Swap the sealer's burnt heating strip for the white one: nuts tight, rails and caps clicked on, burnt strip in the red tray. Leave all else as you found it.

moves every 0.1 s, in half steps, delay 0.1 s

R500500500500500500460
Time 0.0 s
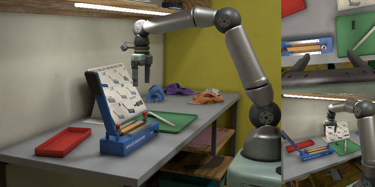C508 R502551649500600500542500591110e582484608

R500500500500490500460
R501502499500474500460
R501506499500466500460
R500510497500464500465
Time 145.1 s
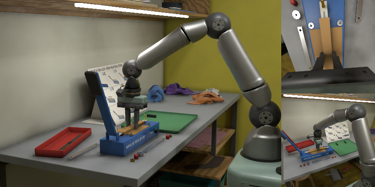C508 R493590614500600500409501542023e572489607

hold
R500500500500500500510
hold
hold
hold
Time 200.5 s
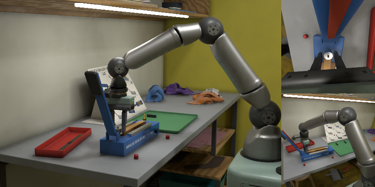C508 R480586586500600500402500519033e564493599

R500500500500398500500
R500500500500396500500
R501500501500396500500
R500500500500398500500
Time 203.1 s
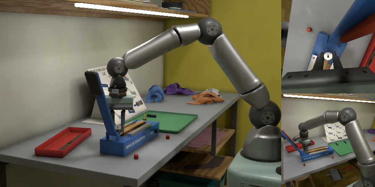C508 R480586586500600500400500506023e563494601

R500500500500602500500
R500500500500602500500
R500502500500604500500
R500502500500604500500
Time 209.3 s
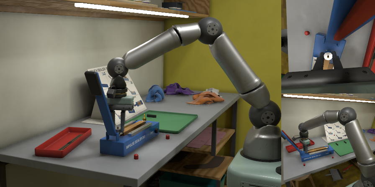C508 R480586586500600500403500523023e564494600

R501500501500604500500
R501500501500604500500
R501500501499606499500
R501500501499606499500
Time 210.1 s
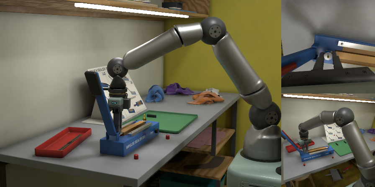C508 R480586586500600500527500596023e564494590

R503502500500604500500
R503502500499604501500
R503502500499604501500
R501502499500604500500e500504470
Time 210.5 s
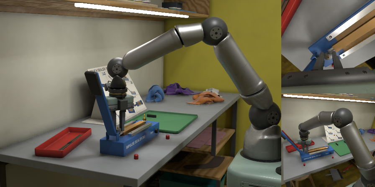C508 R480586586500600500588500547023e565494585

R501502499499598499510
R501502499500560500500
R500502500500520500500
R500500500
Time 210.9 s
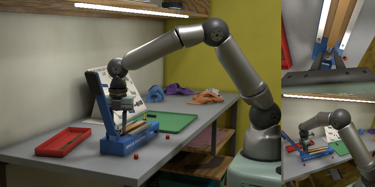C508 R480586586500600500600500492033e565495580

R500500500500492500500
R500500500500454500500
R500500500500414500500
R500498503500398500500
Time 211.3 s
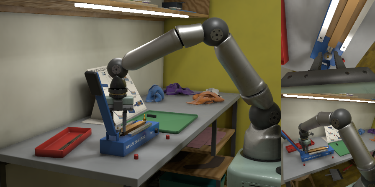C508 R480586586500600500599500516033e565495581

R500498500500394500500
R500500500500394500500
R500500500500396500500
R500500500500396500500
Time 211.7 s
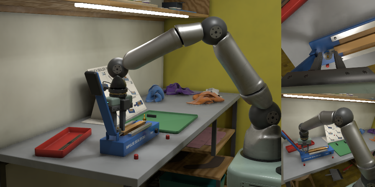C508 R481586586500600500556500583033e565494587

R500500500500396500500
R500500500500394500500
R500500500500394500500
R500500500500396500500
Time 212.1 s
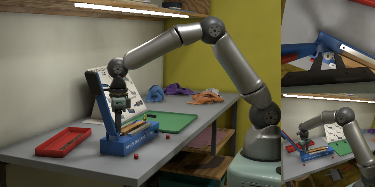C508 R480586586500600500479500598033e564493592

R500500500500396500500e498502514
R500500500500396500500
R499500499500396500500
R499500501501396501500
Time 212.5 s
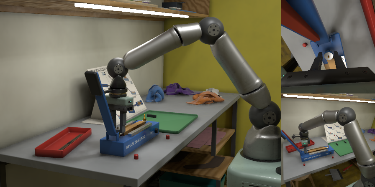C508 R480586586500600500415500552033e564493596

R500500500501394501500
R501500501500394500500
R500502500500396500500
R500500500500396500500
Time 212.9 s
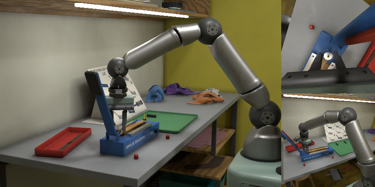C508 R480586587500600500404500473033e563494601

R500500500500396500500
R500500500500396500500
R500500500500396500500
R500500500500394500500
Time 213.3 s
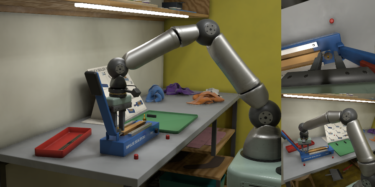C508 R480586586500600500453500412033e563495607

R500500500500402500500
R500500500500440500500
hold
hold
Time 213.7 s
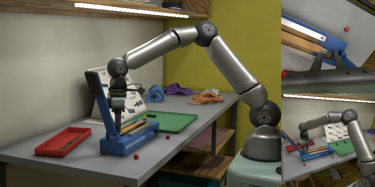C508 R480586586500600500508500400033e562497612

R500500500500500500467
hold
hold
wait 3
R500500500500542500500
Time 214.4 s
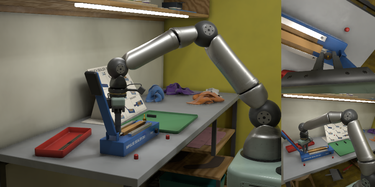C508 R480586586500600500508500400023e562497612

R500500500500584500500
R500500500500596500500
R500500500500596500500
R500500500500596500500
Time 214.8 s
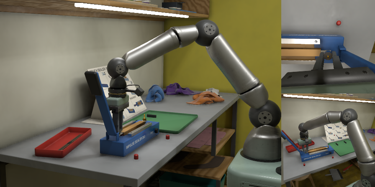C508 R480586586500600500459500409023e562495609

R500500500500598500500e506492470
R500500500500596500500
R500500500500596500500
R500500500500596500500
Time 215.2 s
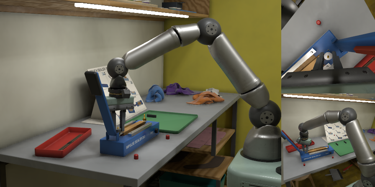C508 R480586586500600500408500461023e563494603

R500500500500596500500
R500500500500598500500
R500500500500594500500
R500500500500574500500
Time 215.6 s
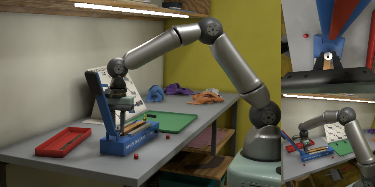C508 R480586586500600500406500534023e563494598

R500500500500552500500
R501500501500544500500
R501500501500544500500
R501500501500544500500
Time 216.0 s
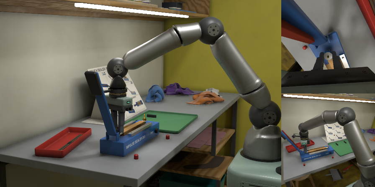C508 R480586586500600500431500573023e564493595

R500500500500544500500
R500500500500544500500
R500500500500544500500
R501500501500544500500
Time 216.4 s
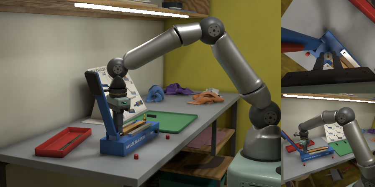C508 R480586586500600500459500591023e564493593

R501500501500542500500
R500500500500526500500
R500500500500510500500
hold
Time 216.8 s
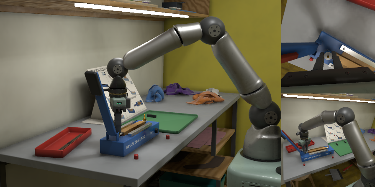C508 R480586586500600500484500599023e564493592

hold
R500500500500504500510
hold
hold
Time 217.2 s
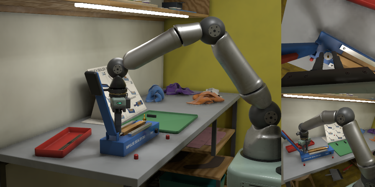C508 R480586586500600500485500599033e564493592

hold
hold
hold
R500492500
R500482500
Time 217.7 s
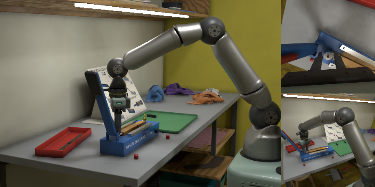C508 R480586586500600500486500599033e564493592

R501472501
R500466506500498500500
R503470532500484500500
R506480565500470500500
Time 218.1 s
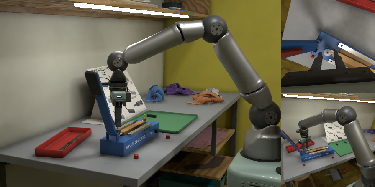C508 R480580588500600500484500599033e566492592

R509492589500466500500
R509502597500464500500
R508508602500464500500
R508512604500464500500
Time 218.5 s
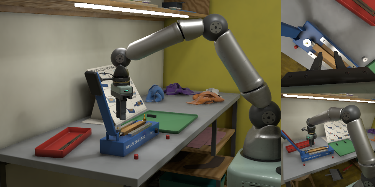C508 R482579607500600500458500591033e568491600

R509516603500464500500
R511520601500464500500
R509524600500464500500e492512536
R508526602503466500500
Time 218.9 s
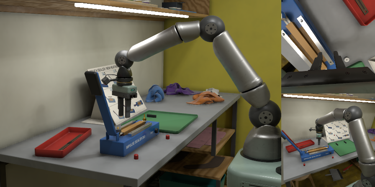C508 R485582631500600499434501576033e568492610

R506532597503464500500
R507538593500464500500
R507548576500464500500
R506550556501466501500
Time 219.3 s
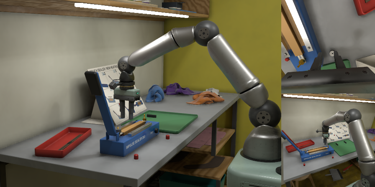C508 R487590652501600500416501555033e565496619

R503536532501478501500
R501518511500490500500
R500506500500496500500
hold
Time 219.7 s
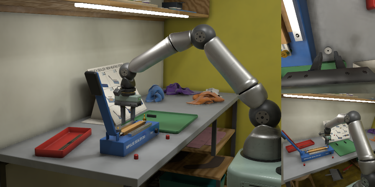C508 R487597658500600500409500542033e562500625

hold
hold
R500516500
R500532500
R500536500
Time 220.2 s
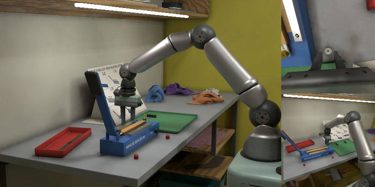C508 R487598657500600500409500542033e562500625

R500530500
R500520500
R500510500
R500504500
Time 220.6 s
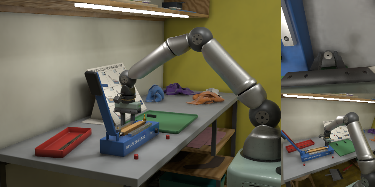C508 R487605657500600500409500542033e560502626

hold
hold
R500498500500500500467
hold
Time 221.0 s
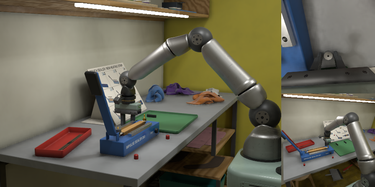C508 R487606657500600500409500542033e560502626

hold
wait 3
R500496500
R500490500
R500484500
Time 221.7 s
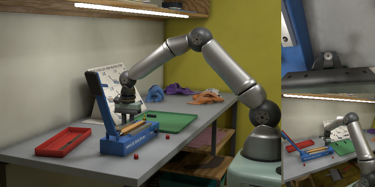C508 R487605657500600500409500542023e560502626

R500480500500498500500
R501476499500484500500
R501470499500470500500
R504458496500464500500
